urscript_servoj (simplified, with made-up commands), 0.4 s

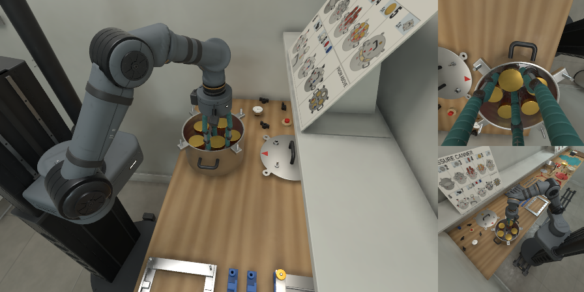R joints 29 -94 32 85 -20 74 -108, 370 291 141, -1 0 -100, -47 -88 0, 58. Torso joints 712. Base. Camera 597 -248 712, -27 65 -72, 94 34 -4
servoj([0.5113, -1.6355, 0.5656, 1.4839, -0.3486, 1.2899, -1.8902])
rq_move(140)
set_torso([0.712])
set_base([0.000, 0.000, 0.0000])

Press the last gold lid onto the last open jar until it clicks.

servoj([0.5196, -1.6437, 0.5801, 1.4929, -0.3380, 1.2616, -1.8815])
rq_move(160)
set_base([0.000, 0.000, -0.0003])
